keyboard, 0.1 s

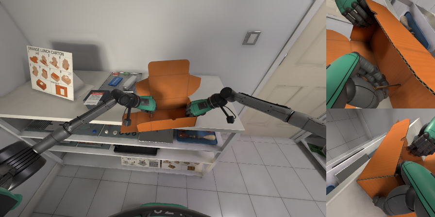R 166 496 439, -7 92 38, -98 0 -19, 5, tips 15 40 124, 21 60 125, 4 60 124, -12 59 122, -27 61 109. L -76 474 457, -5 88 47, -99 1 -13, 0, tips 16 -38 123, 22 -50 124, 4 -52 125, -13 -53 122, -28 -53 109. Base. Head 3 43. Camera 1426, 0 70 71, 100 0 0

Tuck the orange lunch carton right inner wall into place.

R> x5 L> i1
